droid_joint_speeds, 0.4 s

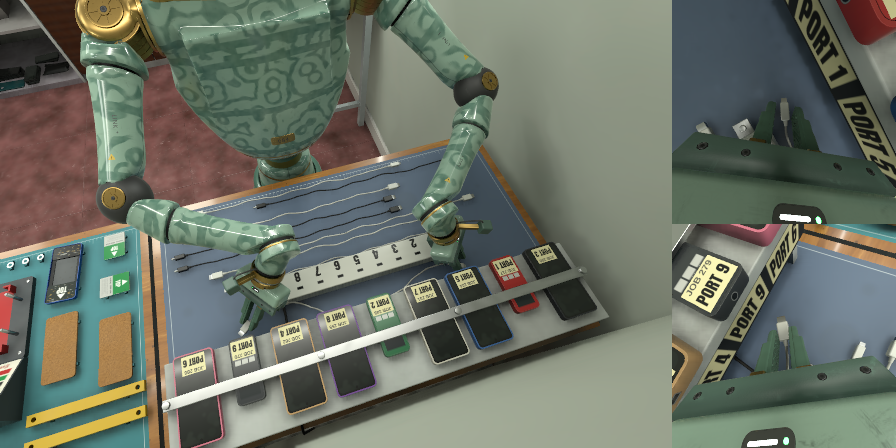R joints 63 19 -87 82 67 -122 -20, 532 -181 59, 39 -51 -76, -79 -61 0, 15. L joints 55 41 -76 85 60 -95 -50, 530 336 25, 31 39 -86, 76 -64 -1, 24. Torso joints 389. Base. Camera 755 -42 832, -45 13 -88, 29 96 -1

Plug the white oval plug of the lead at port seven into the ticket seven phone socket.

[0.00, 0.00, 0.00, 0.00, 0.00, 0.00, 0.00, 1.00, -0.03, -0.05, -0.02, -0.10, -0.07, 0.09, -0.03, 0.78, 0.000, 0.000, 0.000, 0.000]
